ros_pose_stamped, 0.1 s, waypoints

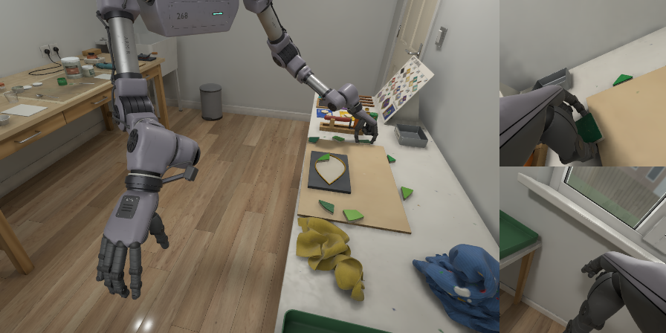R 575 -423 173, 14 -1 -99, 61 -79 10, 96, tips 15 -12 123, 26 105 124, 5 106 125, -16 106 122, -40 102 103. L 372 620 21, 15 -13 -98, -66 -75 0, 29, tips 15 -16 124, 23 -76 126, 5 -44 74, -11 -40 66, -27 -37 59. Base. Camera 960 -496 620, -66 52 -55, 61 79 2
right_pose: {position: {x: 0.5750, y: -0.4229, z: 0.1729}, orientation: {x: 0.943, y: 0.326, z: 0.062, w: 0.029}}
right_gripper: {position: 0.0960}
right_thumb: {thumb_x: 0.0150, thumb_y: -0.0120, thumb_z: 0.1231}
right_index: {index_x: 0.0259, index_y: 0.1054, index_z: 0.1244}
right_middle: {middle_x: 0.0050, middle_y: 0.1063, middle_z: 0.1253}
right_ring: {ring_x: -0.0161, ring_y: 0.1062, ring_z: 0.1217}
right_little: {little_x: -0.0397, little_y: 0.1020, little_z: 0.1032}
left_pose: {position: {x: 0.3717, y: 0.6196, z: 0.0208}, orientation: {x: 0.932, y: -0.350, z: 0.091, w: 0.033}}
left_gripper: {position: 0.0289}
left_thumb: {thumb_x: 0.0147, thumb_y: -0.0157, thumb_z: 0.1244}
left_index: {index_x: 0.0231, index_y: -0.0756, index_z: 0.1257}
left_middle: {middle_x: 0.0050, middle_y: -0.0437, middle_z: 0.0740}
left_ring: {ring_x: -0.0113, ring_y: -0.0403, ring_z: 0.0658}
left_little: {little_x: -0.0270, little_y: -0.0374, little_z: 0.0592}
base: {forward: 0.0000, left: 0.0000, turn_left: 0.000}

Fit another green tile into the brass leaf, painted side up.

right_pose: {position: {x: 0.5751, y: -0.4232, z: 0.1728}, orientation: {x: 0.943, y: 0.327, z: 0.062, w: 0.029}}
left_pose: {position: {x: 0.3717, y: 0.6197, z: 0.0209}, orientation: {x: 0.932, y: -0.349, z: 0.093, w: 0.035}}
left_gripper: {position: 0.0130}
left_thumb: {thumb_x: 0.0157, thumb_y: -0.0254, thumb_z: 0.1225}
left_index: {index_x: 0.0221, index_y: -0.0657, index_z: 0.1237}
left_middle: {middle_x: 0.0050, middle_y: -0.0437, middle_z: 0.0713}
left_ring: {ring_x: -0.0113, ring_y: -0.0403, ring_z: 0.0629}
left_little: {little_x: -0.0270, little_y: -0.0373, little_z: 0.0564}
base: {forward: -0.0001, left: 0.0003, turn_left: 0.000}
